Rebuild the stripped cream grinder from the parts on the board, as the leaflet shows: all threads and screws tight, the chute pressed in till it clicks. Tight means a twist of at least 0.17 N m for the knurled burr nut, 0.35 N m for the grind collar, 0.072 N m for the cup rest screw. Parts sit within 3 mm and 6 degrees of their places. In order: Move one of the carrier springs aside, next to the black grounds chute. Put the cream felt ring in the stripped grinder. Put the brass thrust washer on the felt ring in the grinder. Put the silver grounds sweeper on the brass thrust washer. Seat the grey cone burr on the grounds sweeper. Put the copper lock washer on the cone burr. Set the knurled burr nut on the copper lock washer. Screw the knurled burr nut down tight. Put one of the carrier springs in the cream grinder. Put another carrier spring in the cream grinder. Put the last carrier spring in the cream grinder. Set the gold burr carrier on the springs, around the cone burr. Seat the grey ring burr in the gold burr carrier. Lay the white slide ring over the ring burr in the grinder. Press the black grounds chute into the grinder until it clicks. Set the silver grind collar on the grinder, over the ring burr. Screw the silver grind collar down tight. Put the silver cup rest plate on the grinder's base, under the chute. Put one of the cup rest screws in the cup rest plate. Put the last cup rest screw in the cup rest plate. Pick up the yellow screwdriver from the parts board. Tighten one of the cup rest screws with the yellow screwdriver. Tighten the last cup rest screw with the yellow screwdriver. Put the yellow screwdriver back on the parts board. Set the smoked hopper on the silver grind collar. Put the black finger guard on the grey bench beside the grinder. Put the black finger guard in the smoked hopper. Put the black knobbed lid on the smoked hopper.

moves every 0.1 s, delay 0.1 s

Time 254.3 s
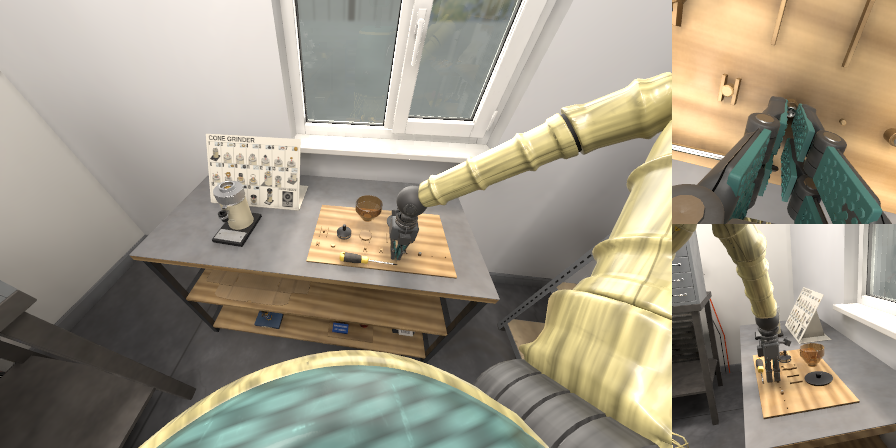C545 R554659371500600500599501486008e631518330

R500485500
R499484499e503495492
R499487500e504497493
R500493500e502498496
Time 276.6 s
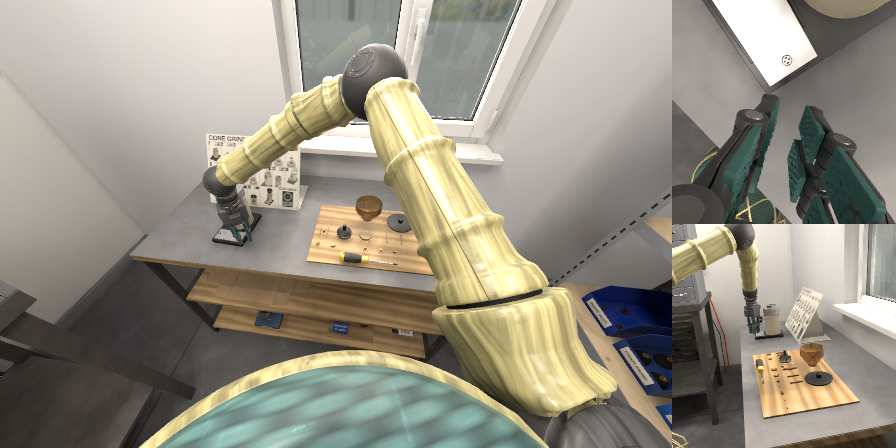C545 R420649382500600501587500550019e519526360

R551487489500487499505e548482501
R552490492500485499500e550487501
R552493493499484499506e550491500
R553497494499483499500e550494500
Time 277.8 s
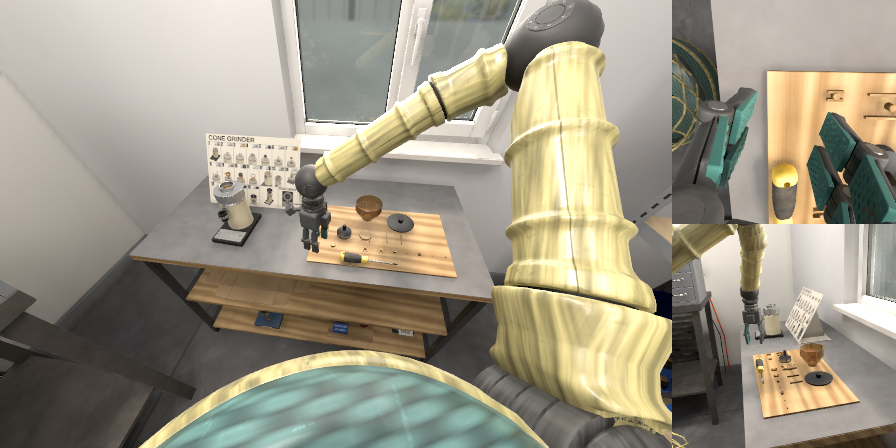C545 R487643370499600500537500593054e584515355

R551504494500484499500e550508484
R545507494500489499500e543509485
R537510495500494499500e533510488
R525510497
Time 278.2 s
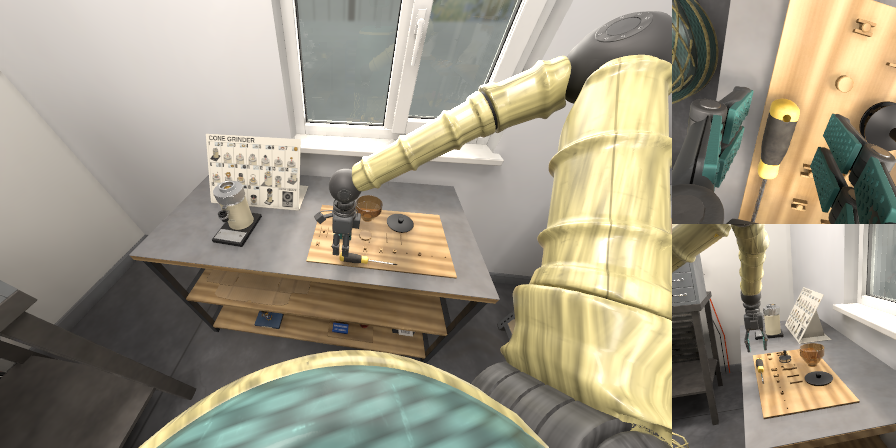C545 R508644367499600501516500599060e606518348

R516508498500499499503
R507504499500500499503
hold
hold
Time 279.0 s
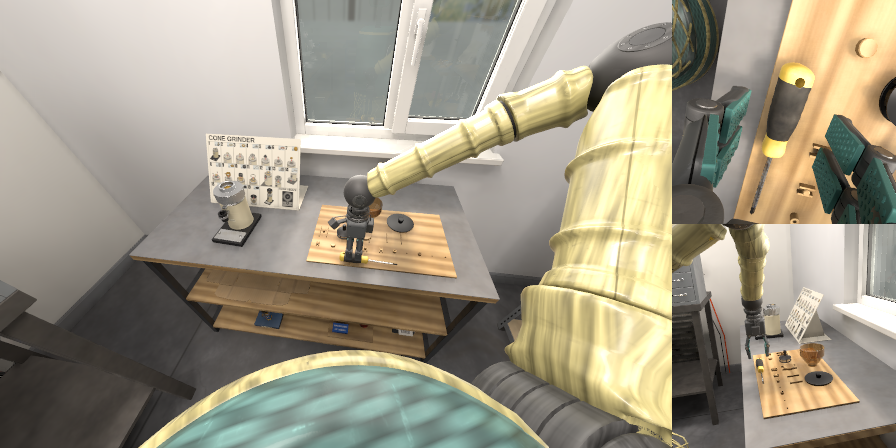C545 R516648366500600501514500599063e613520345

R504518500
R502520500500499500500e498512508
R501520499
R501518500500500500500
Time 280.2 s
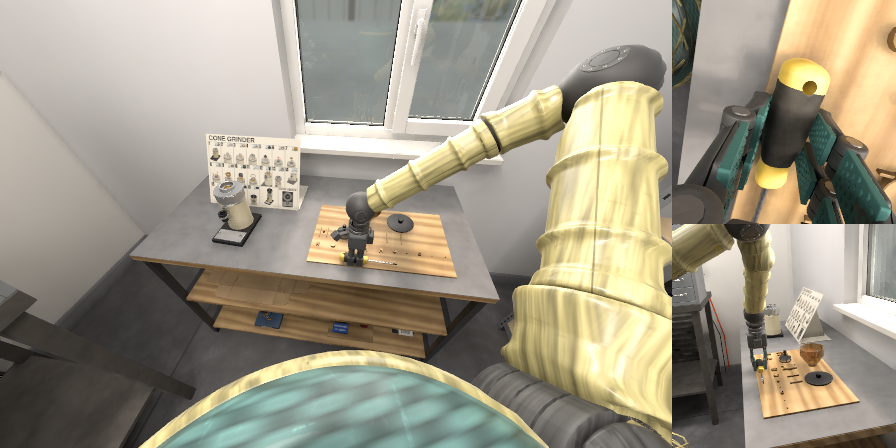C545 R518661366500600500513500599032e610527350

R499496499
R500491500500500501500
R500484499501499505500e519499488
R499478497501498509500e533503481
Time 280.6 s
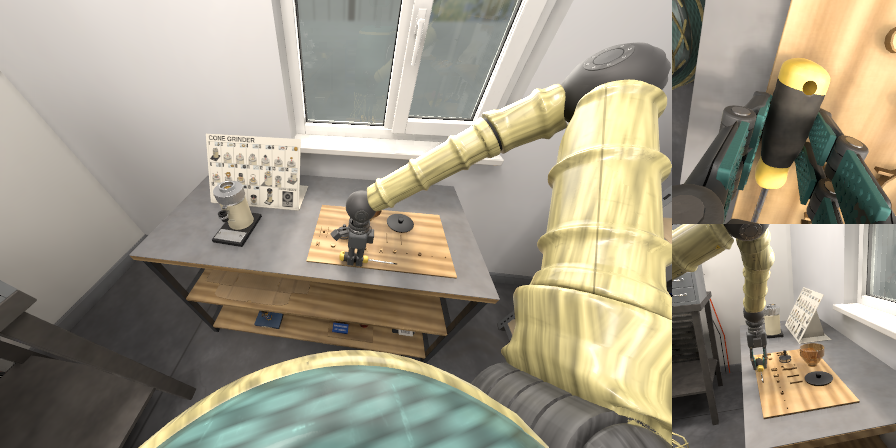C545 R518659366499600500513500599032e611526349

R497471494501496515500e547510473
R492466493502493520500e556516467
R488466492502492522500e553524468
R485470492500491522500e546530473
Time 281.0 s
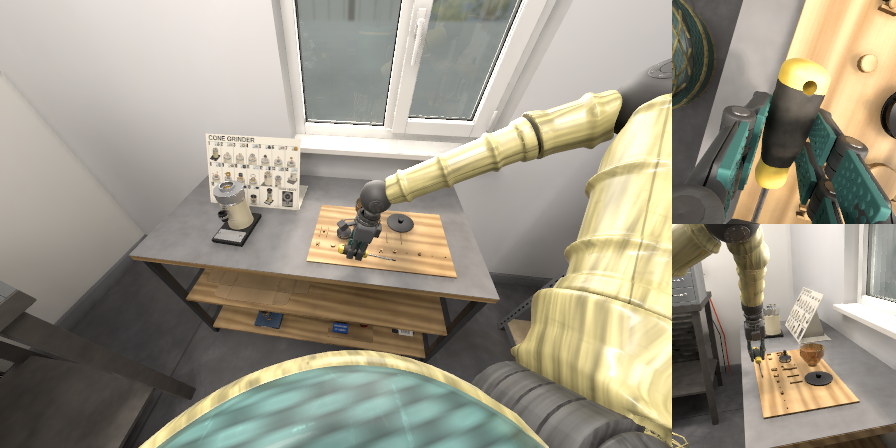C545 R515645363474597502506499600032e635532335

R482475493499490523500e538533478
R481477495499490523500e533537482
R482478497498490523500
R482479498497489523500
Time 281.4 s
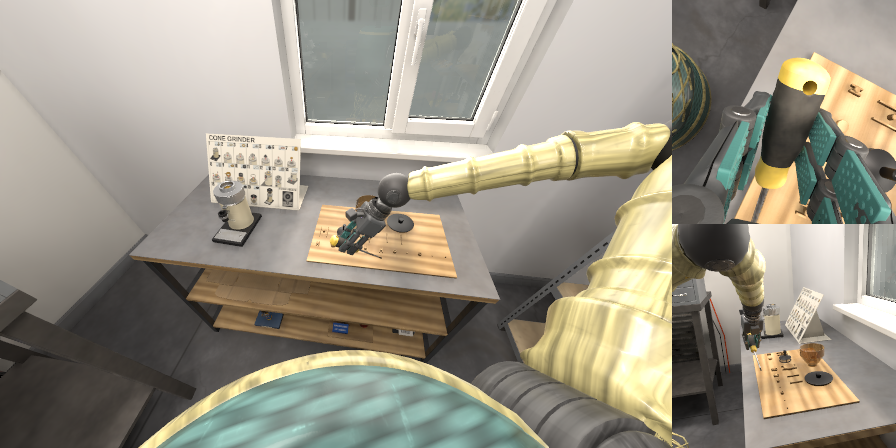C545 R508634361445583495491500600032e648546327

R484481500496489523500
R488483502495489522500
R492485504495490523500e509534497
R496488506494491523500e505528499
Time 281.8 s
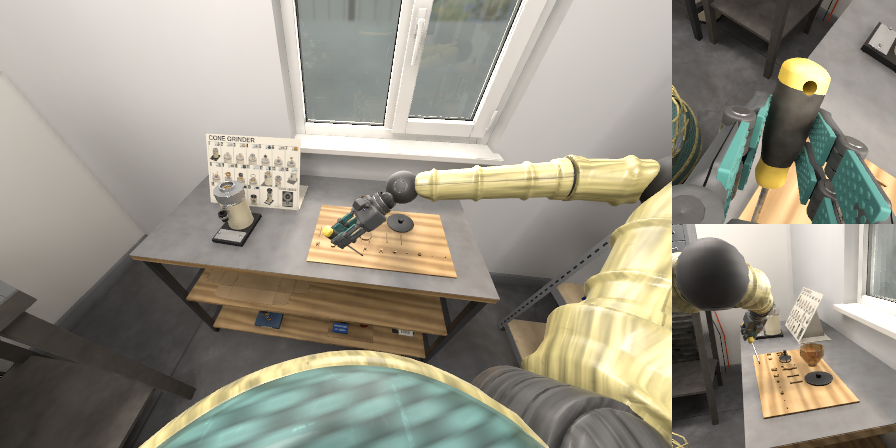C545 R502627361425564482477500597032e652558326

R502494508493492522500e502523501
R507500509492493521500e501519502
R510508509494495518500
R510514507495497513500
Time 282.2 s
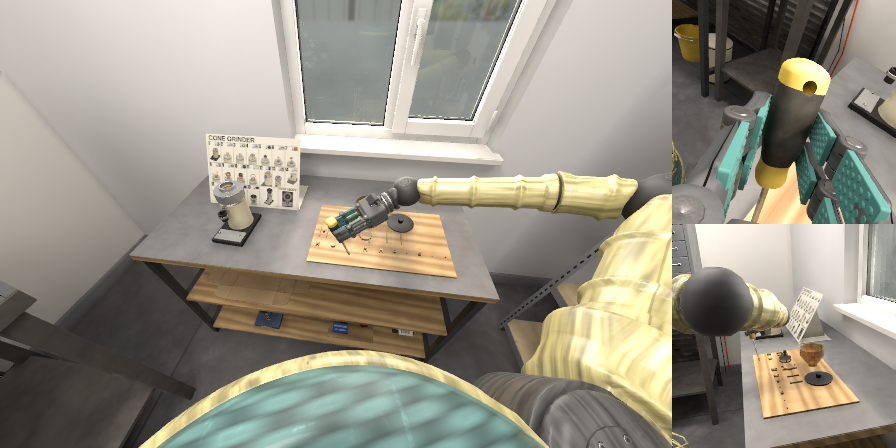C545 R503624364412535467465500594032e654568326

R507515503497498507500
R502512501
R499506499
R499502499
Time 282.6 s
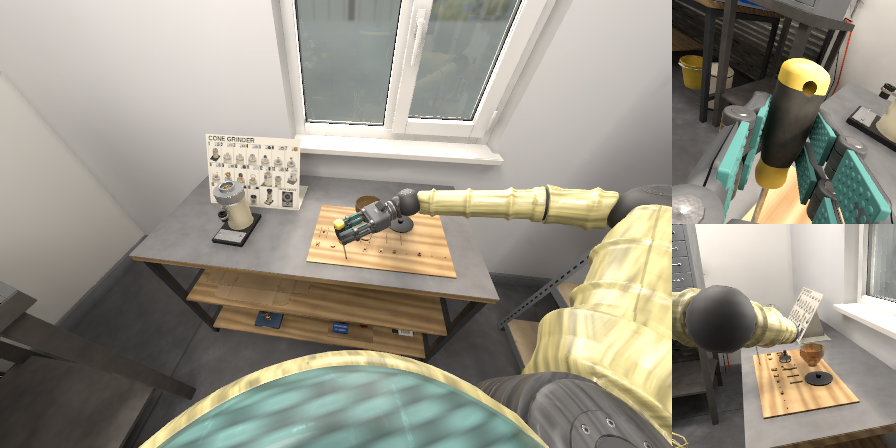C545 R506630366410522463462500593032e653575327

hold
hold
R500502500499500499508
hold
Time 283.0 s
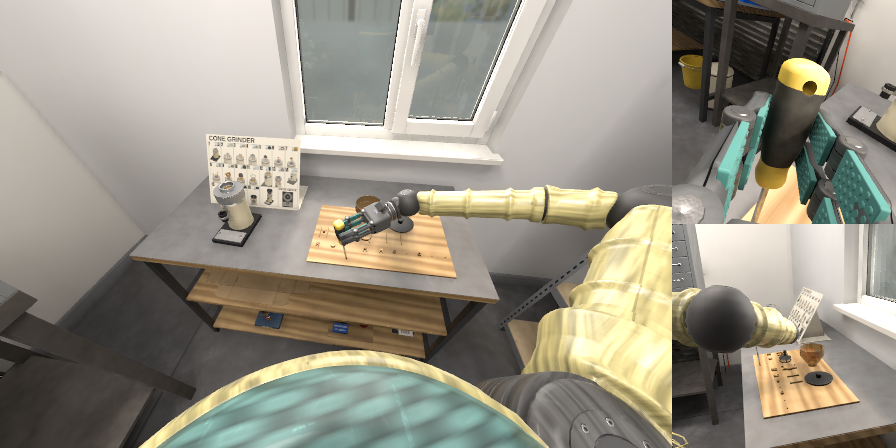C545 R506630366410522463462499593032e653575327

R502501500500500499500
R506501502
R511501505
R516501507501500498500
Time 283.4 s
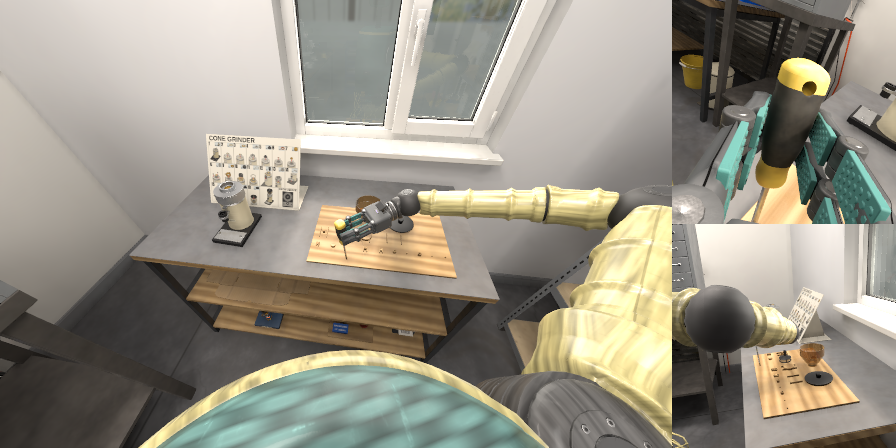C545 R507630366410522463462500593033e654575326

R520502509501500497500
R524503510501500497500
R522504509503500494505
R516504507505500488500
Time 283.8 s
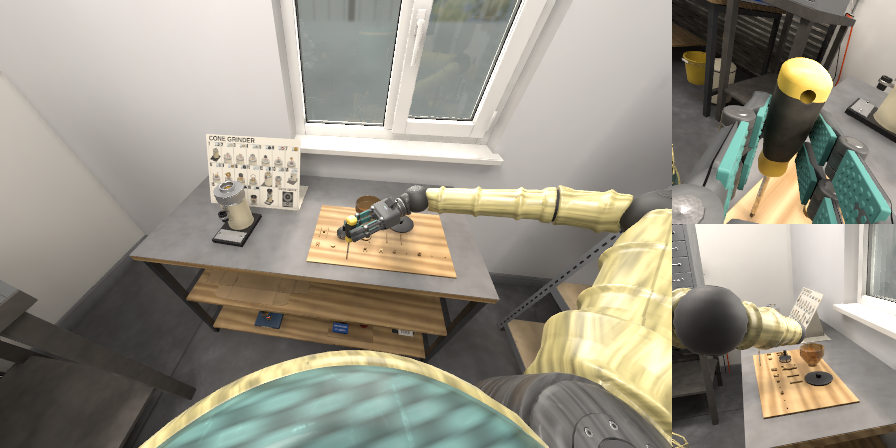C545 R516630370410524463462500593033e657574322

R509502504507500482500
R503501502509500478500
R500500500510501476500
R499499500510501476500
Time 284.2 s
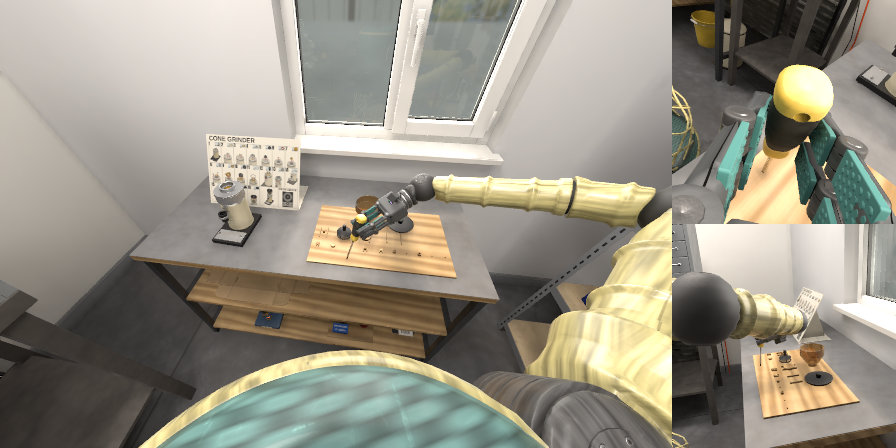C545 R521630372419547466462500592032e658567320

R498499500510500478500
R498499500509500479500
R499499500509500479500
R499500500509500480500e480469513
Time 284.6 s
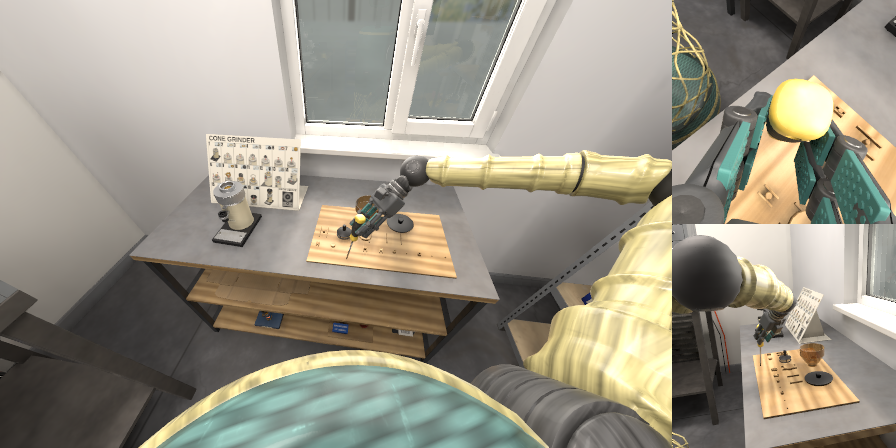C545 R521629372439575475462500593031e654554323

R498500499508500481500
R497501499507500482500
R498502499507500483500
R498502499506500484500
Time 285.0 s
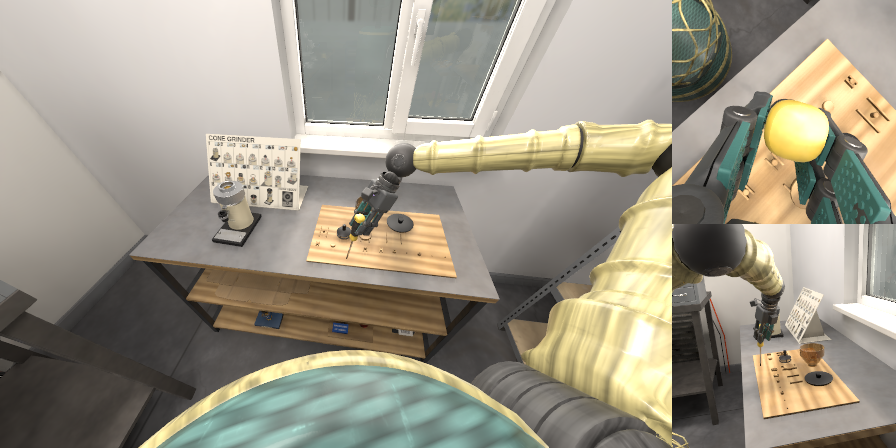C545 R520628372462591485462500593031e645540328

R499501499505500488500
R498498500502500494500
R499493499500500498490
R500485499e502498497
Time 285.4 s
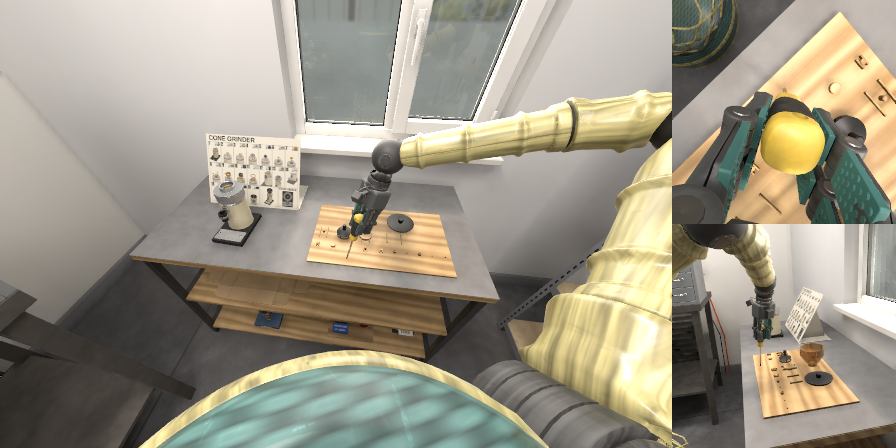C545 R520627372477597491462500593031e638531332

R499485499
R499492499
R499498500500500500500
hold
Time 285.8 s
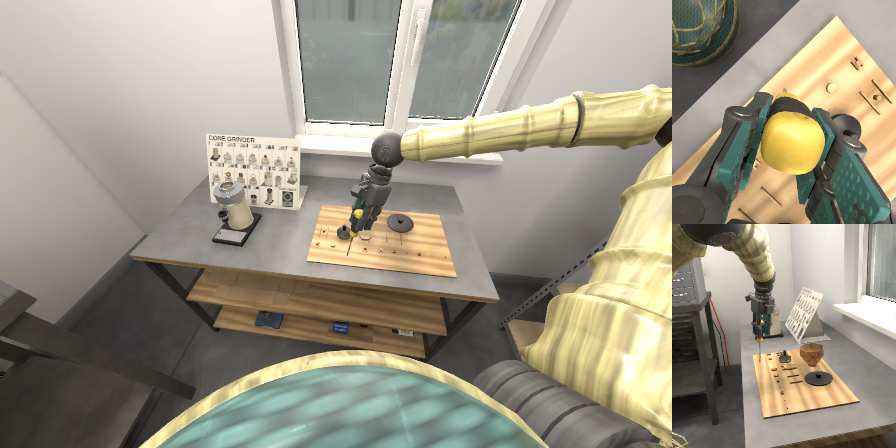C545 R520622371478597491462500593030e638530331

hold
hold
hold
R491494499502493497500
R481488499504486495500
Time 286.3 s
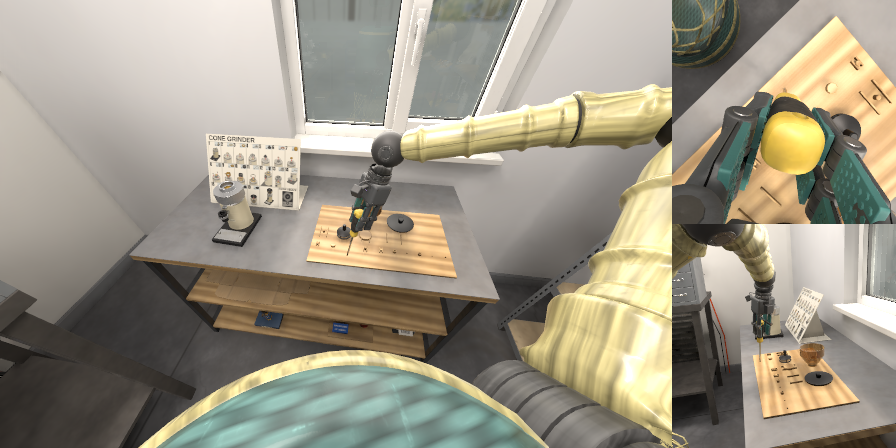C545 R520622371478597491462500593030e638530330

R466482500506483493500
R455480500506483493500e451472523
R447485499506483494500e442474526
R442493499506483496500e438478526
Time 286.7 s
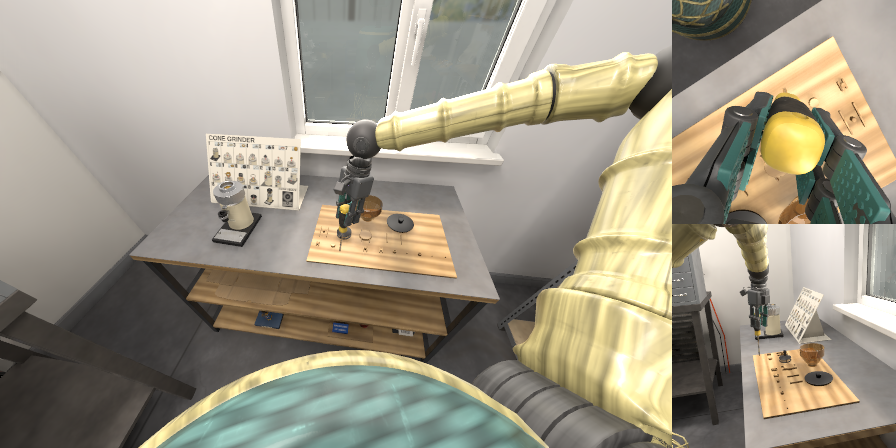C545 R505615372490599495439498579030e615516341

R441497502504483498500e439487525
R443499504501483499500e445497524
R446500506500483500500e448502522
R446500507501483500500e449504520
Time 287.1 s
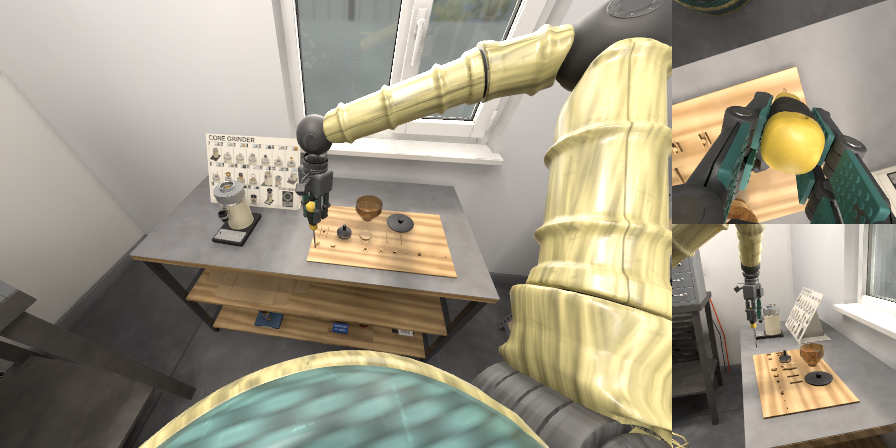C545 R483613373495600497423498564030e596513350

R445500506501483500500e449507518
R445500506501484500500e450508516
R446501506501484500500e450509514
R446501506501483500500e449511512
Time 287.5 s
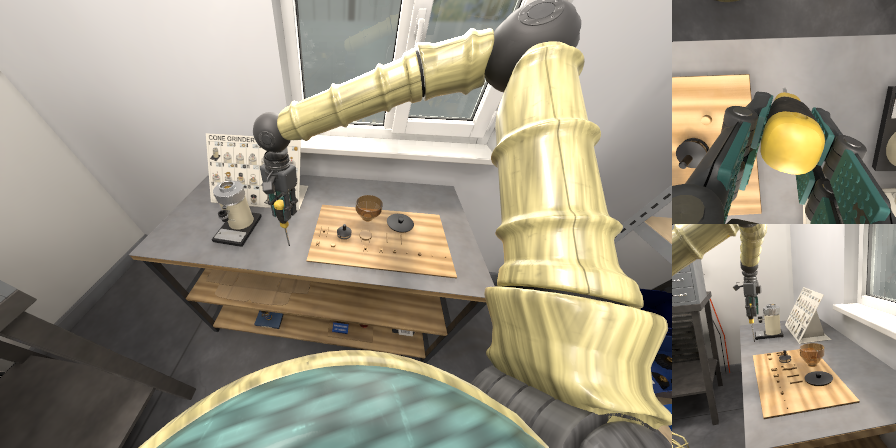C545 R459614375497600496409499542030e573515358

R445500506500483500500e449513510
R445500506500483500500e449513507
R445500507501483500500e449514505
R447501508501483500500e450517504
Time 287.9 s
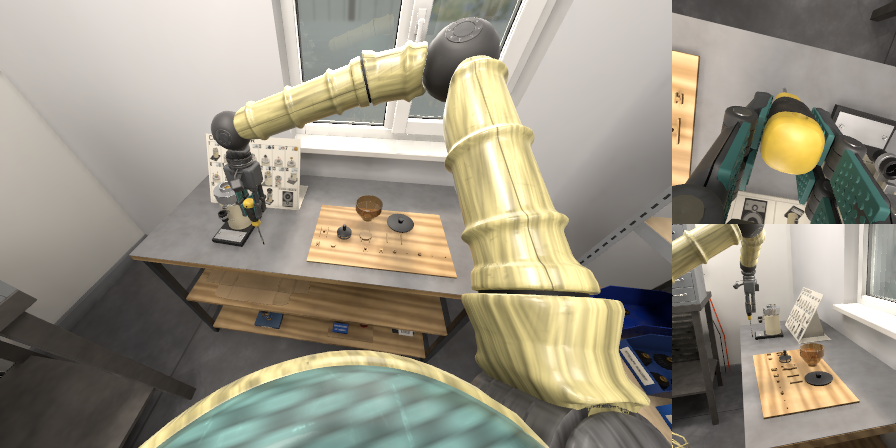C545 R435614378499600495402500517030e549520362

R455503512501483500500
R463504517501483501500
R473506522501483500500
R480506524501484500500
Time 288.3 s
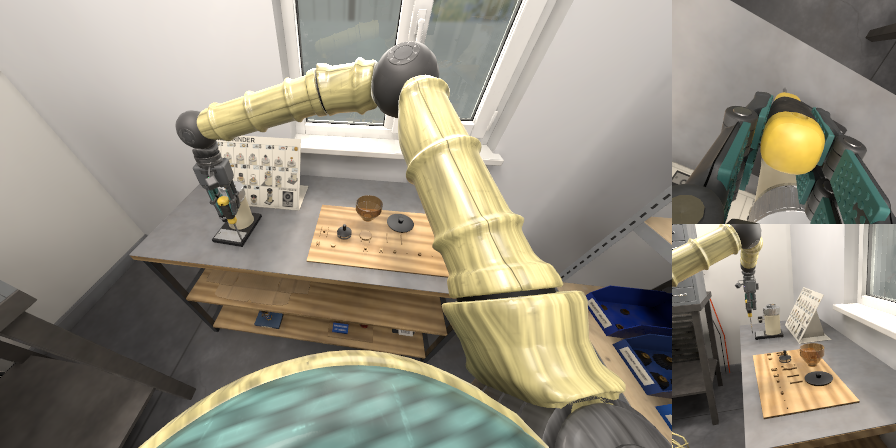C545 R413616384501600496401500488030e526530364

R486506521501490500500
R492503515e491511502
R498501508e498507502
Re500500500
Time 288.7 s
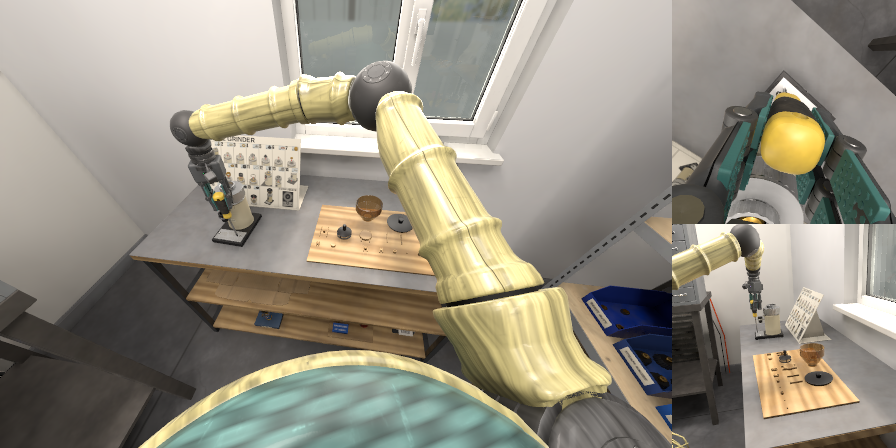C545 R408618391502600496403501476030e521534364

hold
hold
R500501502500492500500
R500502504501484500500
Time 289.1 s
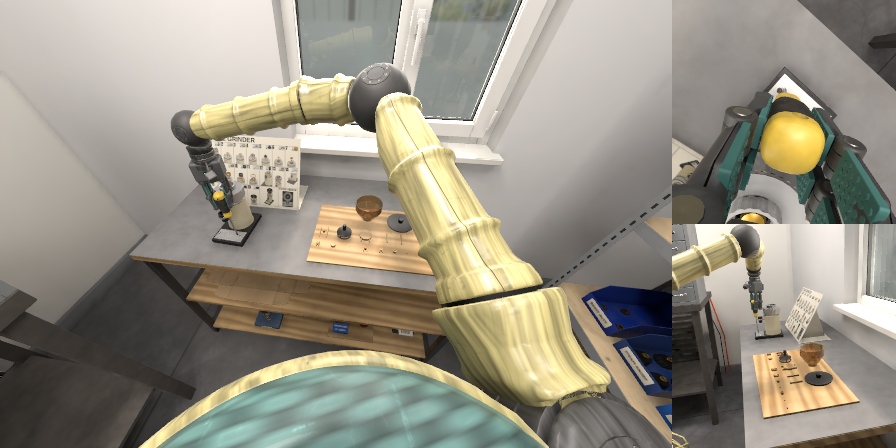C545 R408618392502600497403501476030e521534364

R500502504501481499500
R500502503501483499500e499507502
R500502501500490500500
R501503500500496500500
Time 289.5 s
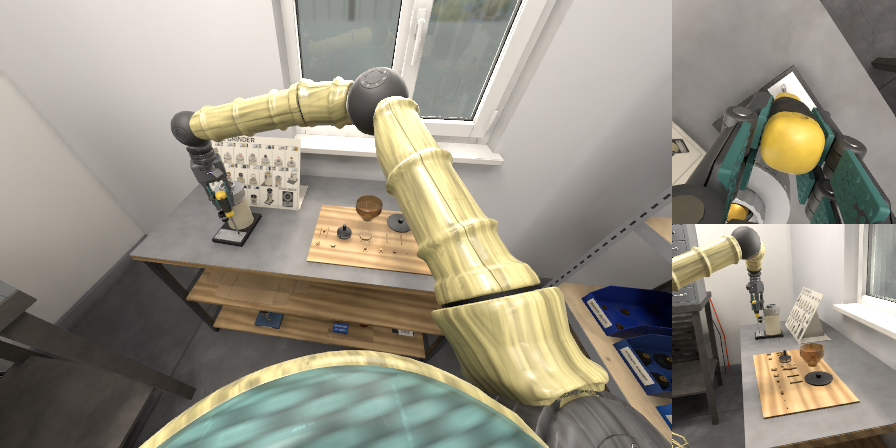C545 R408619393503600498412502453030e521536365

R501502499
R500503499
R500504499
R501505499
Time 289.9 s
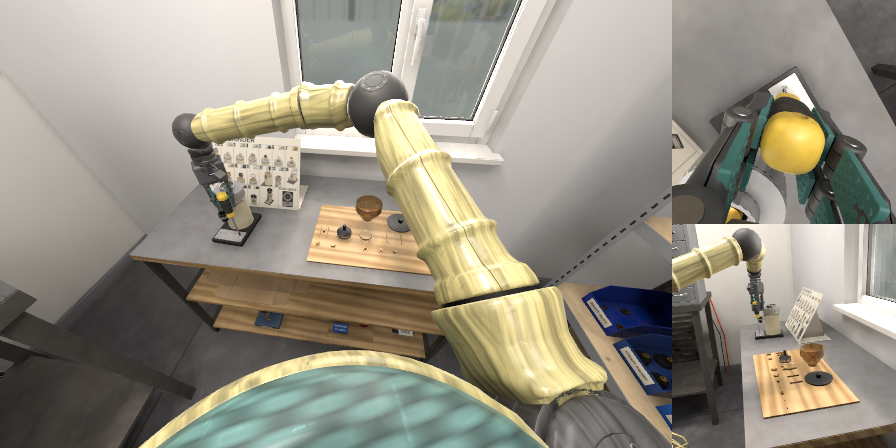C545 R408620393503600498414502449030e521537365

hold
R500503500
hold
R500503500
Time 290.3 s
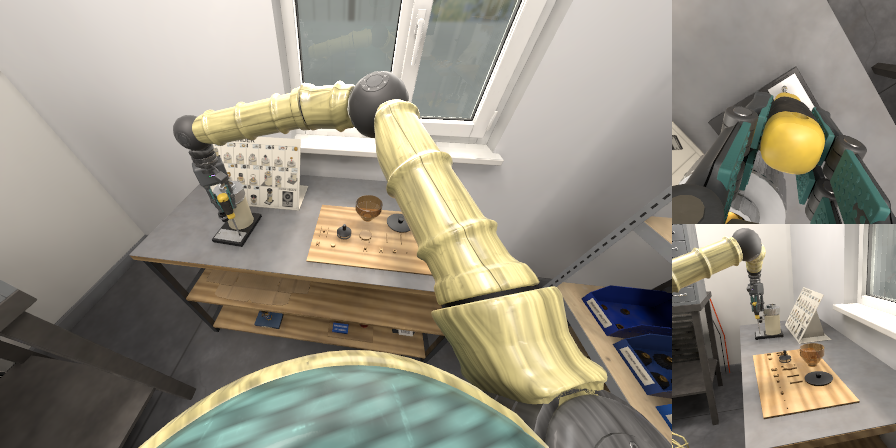C545 R408621393503600498414502450030e521538366

R501503500500504500500
R503503501499523501500
R505503502499544502500e506494500
R506503501499553502500
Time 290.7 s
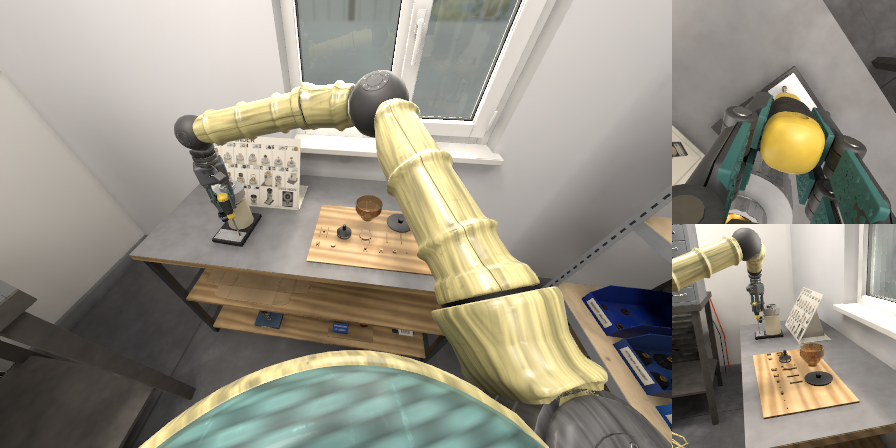C545 R409621393502600497407501462030e521536365

R506503500499553502500
R506503499499553502500e506482495
R505502497499553501500e505482494
R505502497499553501500
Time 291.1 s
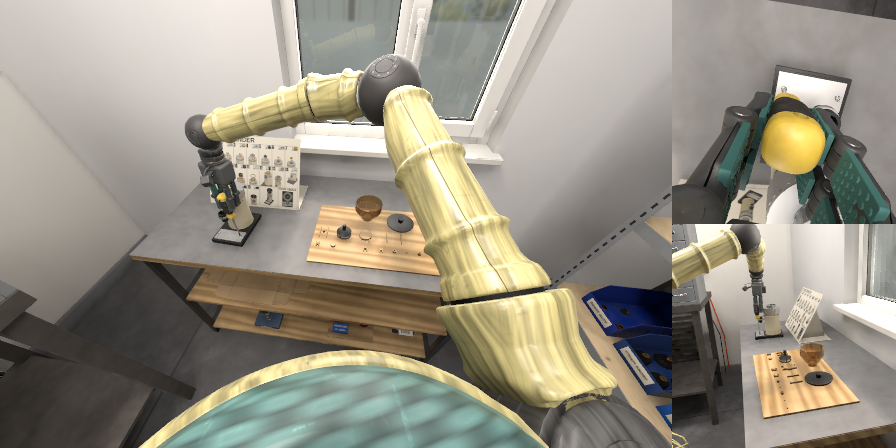C545 R411621394495600497408497539030e526530364

R504502496499552501500
R503502495499553501500e495474486
R502502494498552501500
R501502494498552502500
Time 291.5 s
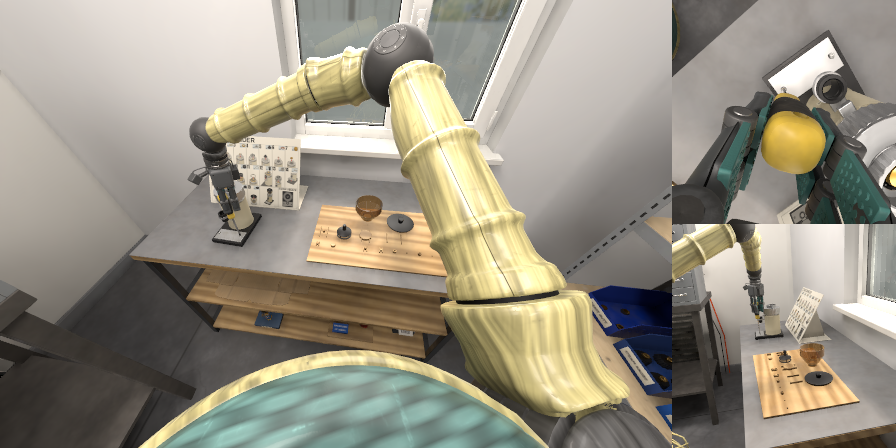C545 R413621392491600501464495593030e526520359

R500502494498553501500e481472479
R498502493498553501500e476474476
R497502494498554501500e471474473
R496502494498555501500e467477471
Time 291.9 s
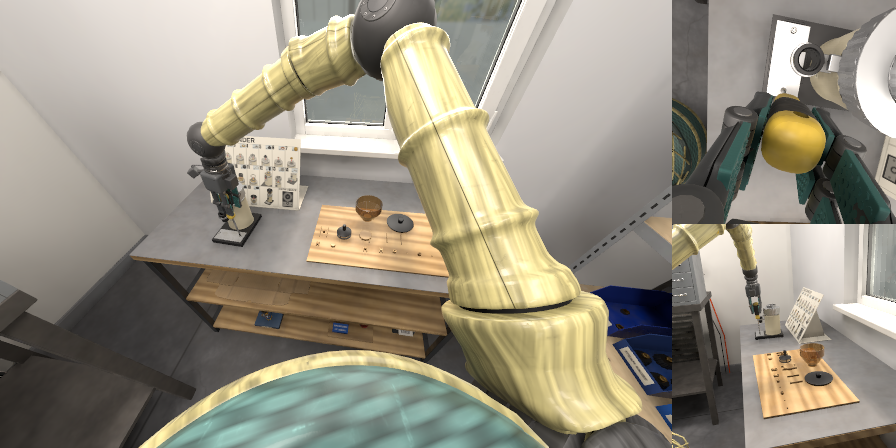C545 R413621389491599508550497587030e516504347

R495502495498555502500
R494502496498554502500
R493502498498554502500
R493502499498555502500e462493471
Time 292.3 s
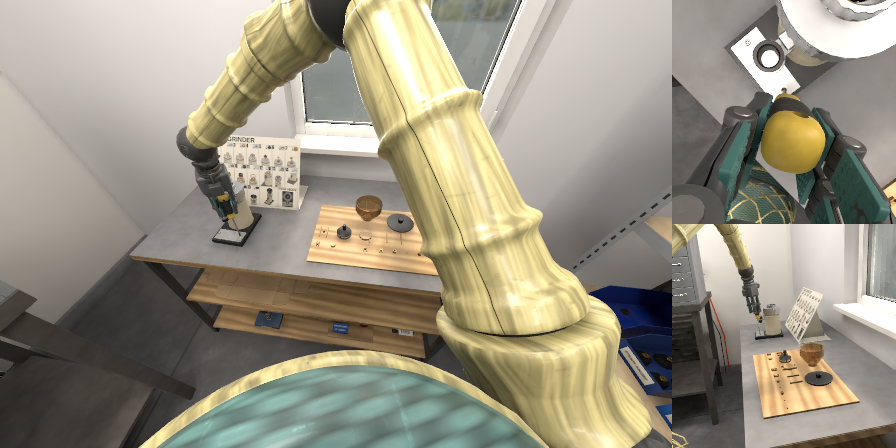C545 R411621388495599512595501532030e505497337

R493502500498555502500e464497473
R494502502499553502500e473502482
R495502502499549502500e485506495
R496502504499547502500e490508500
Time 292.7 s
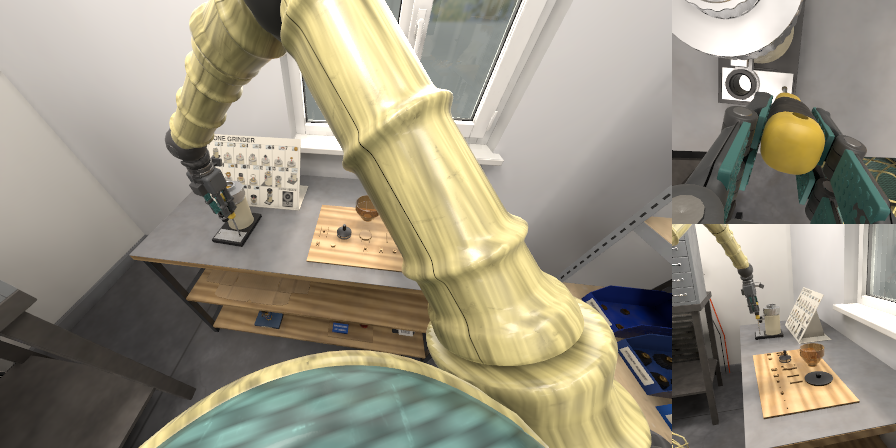C545 R409621388502599511588504453030e490496326

R497502505499546503500e493508503
R498502504500545502500e498509507
R498502503500532501500e501507507
hold
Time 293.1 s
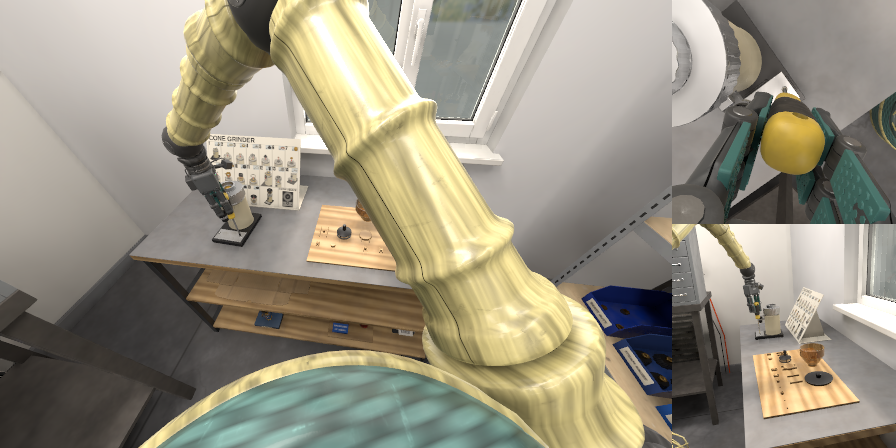C545 R407621390506600507536505407030e488499328

R500502500501502500500
hold
hold
R500498501
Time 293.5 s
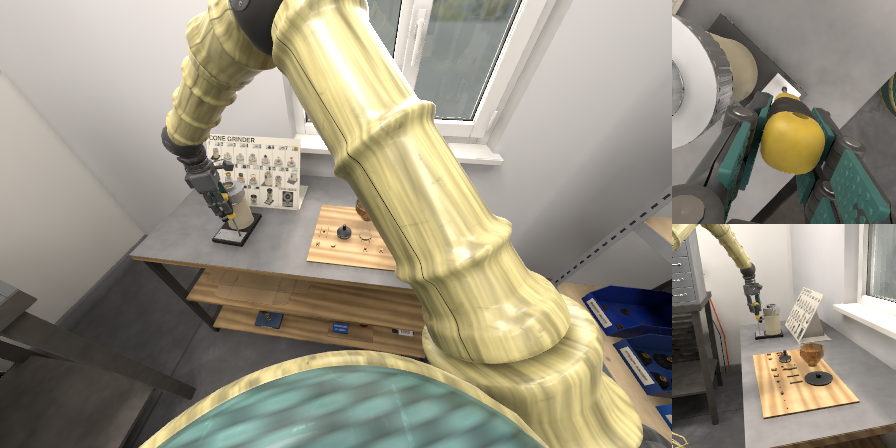C545 R407621390506600507525505403030e488500328

R500494500500495500500
R501494497501475499500e513497508
R502496494502453497500e523499515
R504499495501442497500
